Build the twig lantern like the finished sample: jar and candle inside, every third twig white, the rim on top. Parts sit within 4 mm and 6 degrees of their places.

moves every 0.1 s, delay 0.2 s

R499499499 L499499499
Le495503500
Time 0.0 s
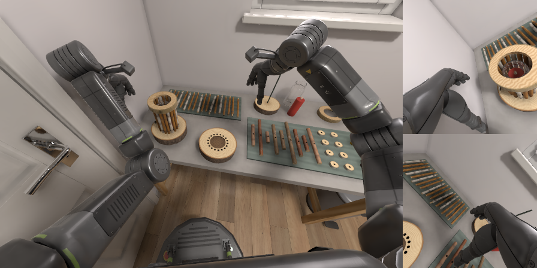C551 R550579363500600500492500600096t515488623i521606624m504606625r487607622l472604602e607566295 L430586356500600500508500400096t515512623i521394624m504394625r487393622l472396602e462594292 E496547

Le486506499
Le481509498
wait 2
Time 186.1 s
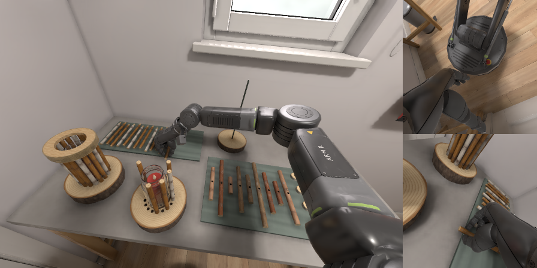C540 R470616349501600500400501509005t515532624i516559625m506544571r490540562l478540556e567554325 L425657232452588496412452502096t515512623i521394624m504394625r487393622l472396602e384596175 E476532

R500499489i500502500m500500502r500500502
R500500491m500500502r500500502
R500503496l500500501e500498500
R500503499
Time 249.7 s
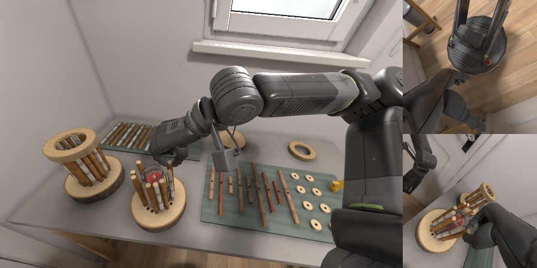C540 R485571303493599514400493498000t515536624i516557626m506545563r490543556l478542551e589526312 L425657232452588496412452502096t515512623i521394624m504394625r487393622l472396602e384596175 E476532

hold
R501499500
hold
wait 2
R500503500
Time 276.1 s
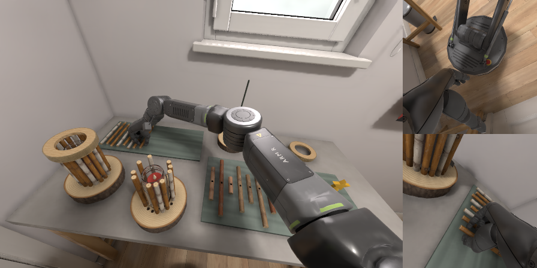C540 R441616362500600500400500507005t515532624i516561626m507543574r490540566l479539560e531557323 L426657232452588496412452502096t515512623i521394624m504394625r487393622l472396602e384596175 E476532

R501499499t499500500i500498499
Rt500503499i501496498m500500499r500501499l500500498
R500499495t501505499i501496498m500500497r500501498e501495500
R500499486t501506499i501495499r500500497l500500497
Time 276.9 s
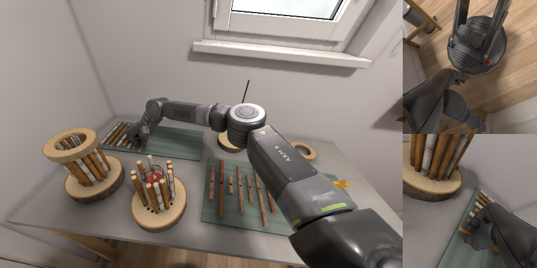C540 R440616355500600500400500507001t515534625i516557626m507544570r490540562l478540556e534554324 L426657232452588496412452502096t515512623i521394624m504394625r487393622l472396602e384596175 E476532

R500499494t500502499i500498499
Rt500501500i500501500
Rt500499500
Rt500498500i500502500
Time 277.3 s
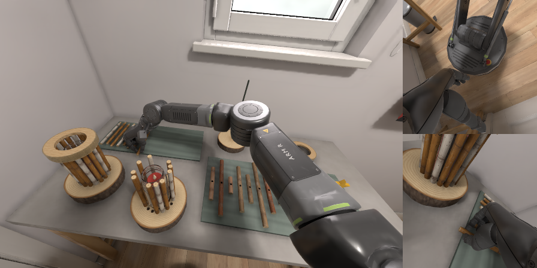C540 R440616352500600500400500507001t515534624i516557626m507544570r490541562l478540556e535553324 L426657232452588496412452502096t515512623i521394624m504394625r487393622l472396602e384596175 E476532

Rt500497500i500502500
Rt500497500i499503500
Ri499504500m500500501r500500501l500500501
Rt501500500m500500502r500500502
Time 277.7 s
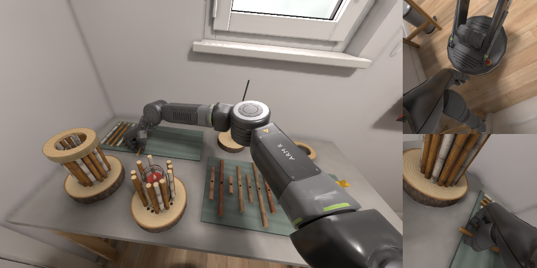C540 R440616352500600500400500507005t515531625i516559626m507544570r490541562l478540556e535553324 L426657232452588496412452502096t515512623i521394624m504394625r487393622l472396602e384596175 E476532

Rl500500502
Rt500501500m500500502r500500502
R501499496m500500502r500500502
R500498491
R500499490m499500502l501499501
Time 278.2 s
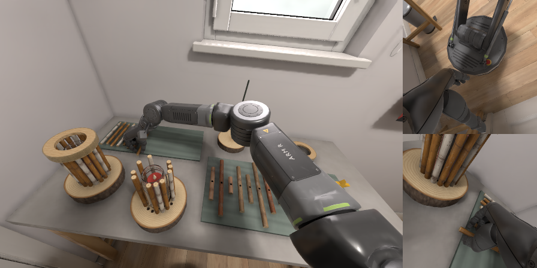C540 R440616352500600500400500507007t515531625i515562626m507544572r490540564l478540558e535553324 L426657232452588496412452502096t515512623i521394624m504394625r487393622l472396602e384596175 E476532

R501502494
R501503497
R501502499
hold
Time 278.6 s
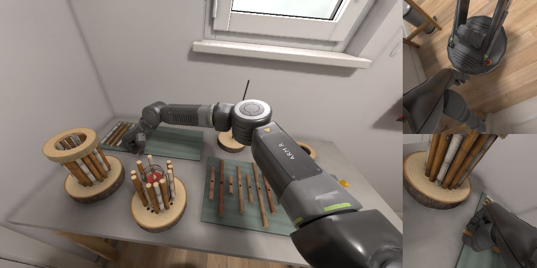C540 R440616349500600500400500507007t515531625i515562626m506543574r490540566l479539559e536553325 L426657232452588496412452502096t515512623i521394624m504394625r487393622l472396602e384596175 E476532

R501500500
hold
hold
hold
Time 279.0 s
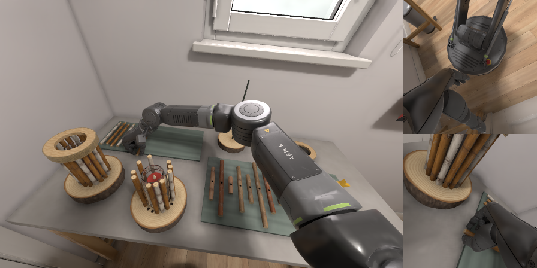C540 R440617349500600500400500507007t515531625i515562626m506543574r490540566l479539559e536553325 L426657232452588496412452502096t515512623i521394624m504394625r487393622l472396602e384596175 E476532

R501498499
Rt500504500i500496500
Rt500506500i501494500
R501498500i501494500
Rt500506500i501493500
Rt500502499i500497499m500500499
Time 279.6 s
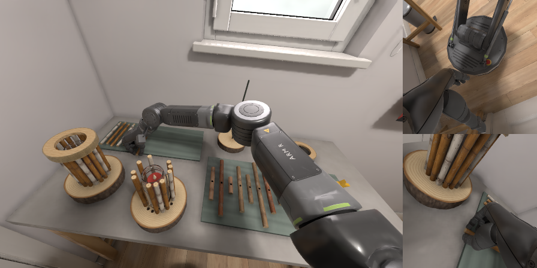C540 R440617349500600500400500507002t515535625i516559626m506544574r490540566l479539559e536553325 L426657232452588496412452502096t515512623i521394624m504394625r487393622l472396602e384596175 E476532

Rm500500498r500500499l500500499
hold
R502496500m500500498r500500498
R502492500501500500500
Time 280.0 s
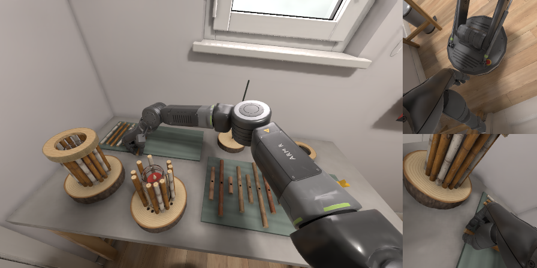C540 R440617349500600500400500507002t515534625i516558626m506544573r490540565l479539559e536553325 L426657232452588496412452502096t515512623i521394624m504394625r487393622l472396602e384596175 E476532

R501486501503500500500
R501482501504500500500e501484499
R501480502505500500500
R501480503505500500500
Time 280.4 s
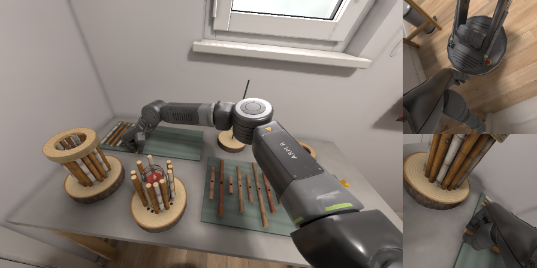C540 R440614349501600502400500507002t515534625i516558626m506544572r490540564l479539558e536552325 L426657232452588496412452502096t515512623i521394624m504394625r487393622l472396602e384596175 E476532

R502481504506500500500
R502480505506500500500
R502482506507500499500
R501482506507500499500
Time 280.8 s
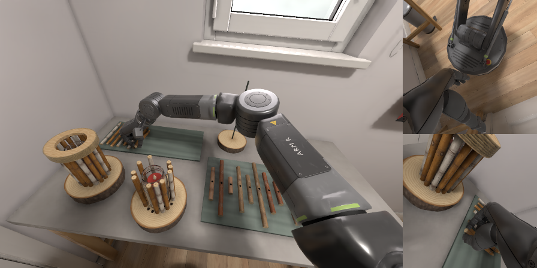C540 R440606351501600510400500507002t515534625i516558626m506544572r490540564l479539558e537545324 L425657232452588496412452502096t515512623i521394624m504394625r487393622l472396602e385596175 E476532

R501484505508500499500
R501484506509500500500
R502486506509500500500
R502485507509500500500e498484497
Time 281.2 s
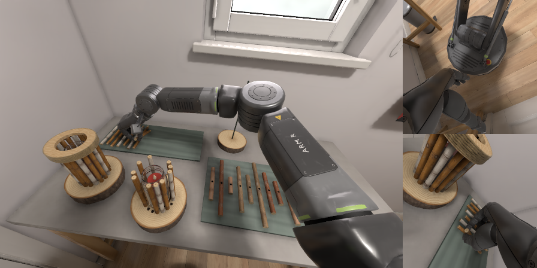C540 R440600354502598520400500507002t515534625i516558626m506544572r490540564l479539558e537540324 L425657232452588496412452502096t515512623i521394624m504394625r487393622l472396602e385596175 E476532

R502487506509500499500
R501488506510500499500
R501489506511500499500
R502490506511500499500
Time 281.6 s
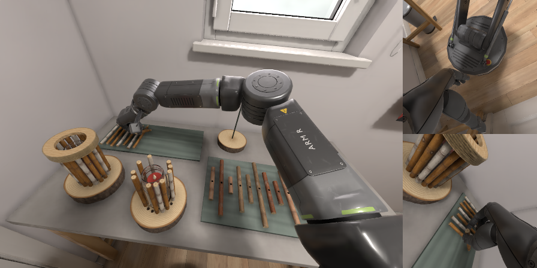C540 R440594358503594534400500507002t515534625i516558626m506544572r490540564l479539558e537533322 L426657232452588496412452502096t515512623i521394624m504394625r487393622l472396602e384596175 E476532

R502490506511500499500
R502492506512500499500
R501492506512500500500
R502493505513500499500
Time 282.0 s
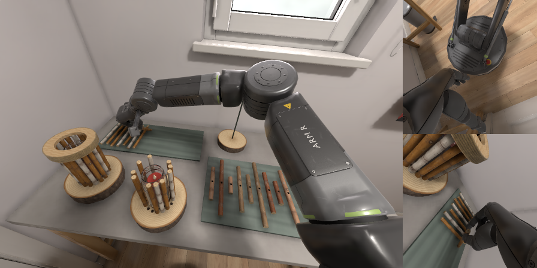C540 R441590361504587548400501507002t515534625i516558626m506544572r490540564l479539558e537528321 L426657232452588496412452502096t515512623i521394624m504394625r487393622l472396602e384596175 E476532

R502493504513500499500
R502495504514500499500
R502495504514500499500
R502497504514500499500e495497498
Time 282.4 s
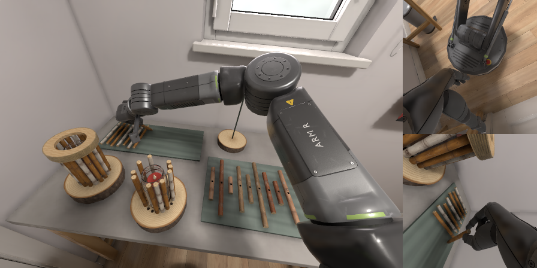C540 R441588364505577563400500507002t515534625i516558626m506544572r490540564l479539558e536525319 L426657232452588496412452502096t515512623i521394624m504394625r487393622l472396602e384596175 E476532

R501497502
R501498500504500500500
hold
hold
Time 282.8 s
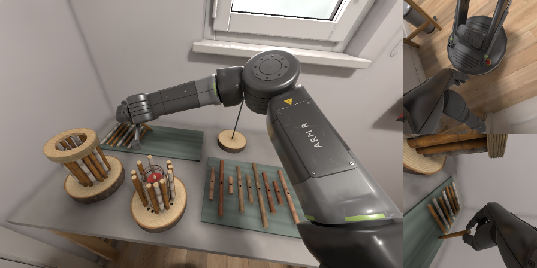C540 R441587365506568573400500507002t515534625i516558626m506544572r490540564l479539558e535525319 L425657232452588496412452502096t515512623i521394624m504394625r487393622l472396602e385596175 E476532

hold
Rt502508498i501494498m500500499l500501499
R501497500499500500500t502512496i501490496m501500497r500500497l500500497
R503488500495502501500t502513496i502489496
R504477498490504503500m500500497l501501498
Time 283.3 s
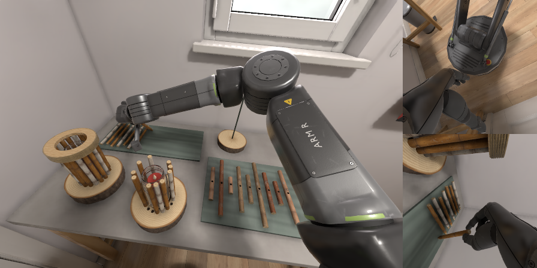C540 R441587365506569573400500507001t515535624i516557625m506544571r490540563l479540557e535525319 L426657232452588496412452502096t515512623i521394624m504394625r487393622l472396602e384596175 E476532

R506471491487505504500i502489496m500500497r500500497l501501498
R508472483486505504500m500500497l501501498
R510476474486506504500m500500497r500500497l500500498e513483494
R512480468486506504500
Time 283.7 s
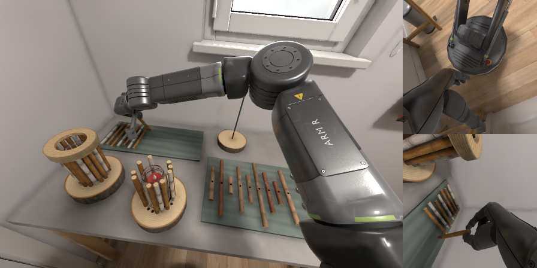C540 R443578362506579561401498513000t515536624i516557625m507544567r491540559l479540554e539520317 L426657232452588496412452502096t515512623i521394624m504394625r487393622l472396602e384596175 E476532

R513483464486506504500m500500497r499501498l500500498
R513485464486505503500
R514486465486505503500e516490496
R514487465486505504500m500501498r500501499l500501499e517491496
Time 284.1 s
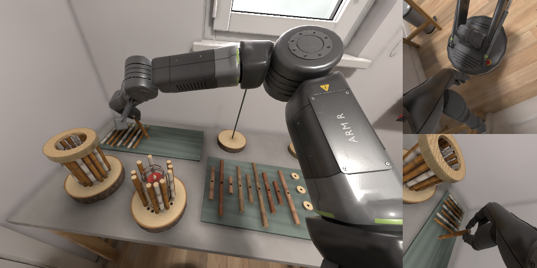C540 R447571348506590544403496522000t515535624i516557625m507544564r490541557l479540552e545514316 L425657232452588496412452502096t515512623i521394624m504394625r487393622l472396602e384596175 E476532

R515489464486506504500e517492496
R516491464486506503500e517493496
R514494462489507503500r500502499e513490494
R512498460492510502500e507486491
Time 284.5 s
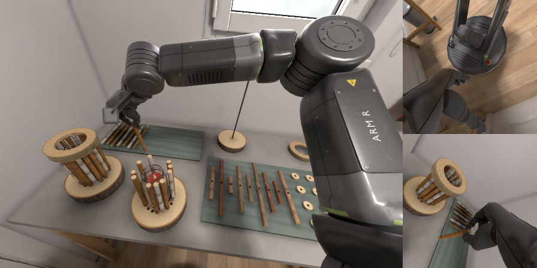C540 R453567333504597525405496530001t515535624i516557625m507545562r490542556l478541551e552511314 L425657232452588496412452502096t515512623i521394624m504394625r487393622l472396602e384596175 E476532

R510502457496512501500e499481487
R509504456498514500500
R507504459500514500500
R505504468500514500500
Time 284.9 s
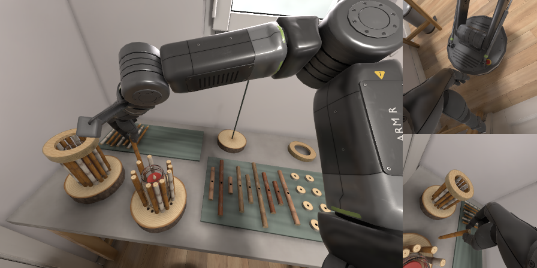C540 R457568316505598518411497545001t515535624i516557625m507545562r490543556l478541551e552504309 L425657232452588496412452502096t515512623i521394624m504394625r487393622l472396602e384596175 E476532

R504502482500509500500
hold
R502499500
R501500500499500500500
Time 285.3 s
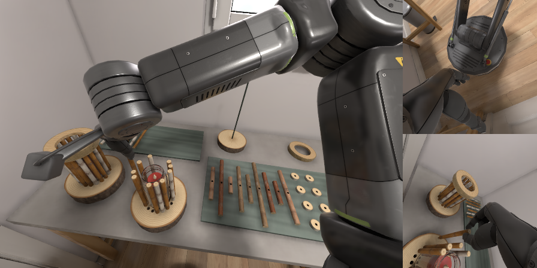C540 R458569307507598518417496556001t515535624i516557625m507545562r490543556l478541551e549500306 L426657232452588496412452502096t515512623i521394624m504394625r487393622l472396602e385596175 E476532

hold
R504500502
R511500506
R518501508499500501500e519502502
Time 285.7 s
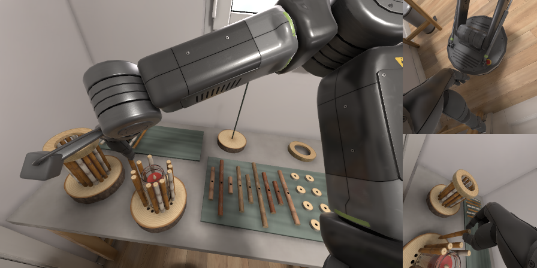C540 R458569307508598517417497556001t515535624i516557625m507545562r490543556l478541551e549500306 L425657232452588496412452502096t515512623i521394624m504394625r487393622l472396602e384596175 E476532

R519501505
R517501500
R513500495
R508500494
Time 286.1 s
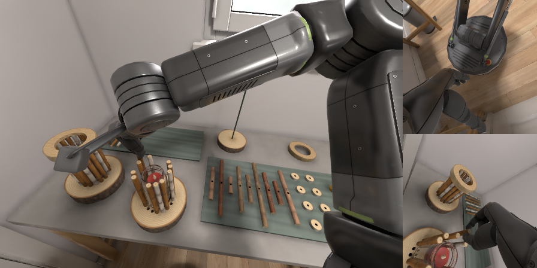C540 R464570309507599516417497556001t515535624i516557625m507545562r490543556l478541551e555501307 L425657232452588496412452502096t515512623i521394624m504394625r487393622l472396602e384596175 E476532

hold
R502499499
hold
hold
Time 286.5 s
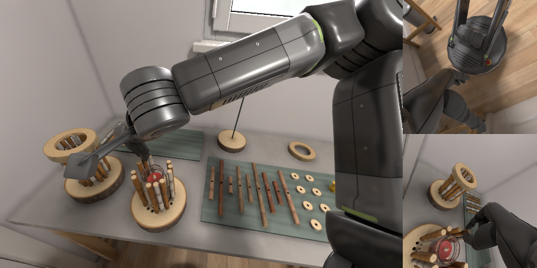C540 R467570308507598516417497556001t515535624i516557625m507545562r490543556l478541551e557501306 L425657232452588496412452502096t515512623i521394624m504394625r487393622l472396602e384596175 E476532

R501500500
R501501500
R501502500
R501502500
R501503500
R501503500
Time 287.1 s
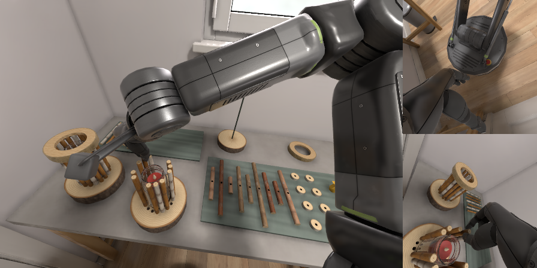C540 R467571308507598516417497556001t515535624i516557625m507545562r490543556l478541551e557501307 L425657232452588496412452502096t515512623i521394624m504394625r487393622l472396602e384596175 E476532

hold
hold
hold
R501502500
